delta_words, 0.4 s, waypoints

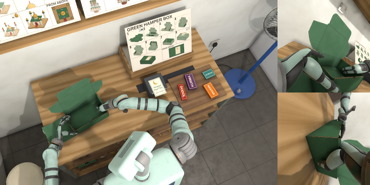R -139 1575 583, -33 78 54, -84 1 -54, 5, tips 11 28 103, 17 45 103, 3 45 105. L -293 1537 446, 83 19 53, 51 16 -85, 81, tips 12 16 101, 17 -86 105, 8 -94 103. Base. Camera 1604, 5 92 39, 100 -6 0

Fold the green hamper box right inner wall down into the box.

R left 1 down 9 ccw 1 tipleft 1 close 5t503530486i500488494m501489494 L down 2 tipnear 1 tipright 1t501497501i500497499m495504501 B500500500
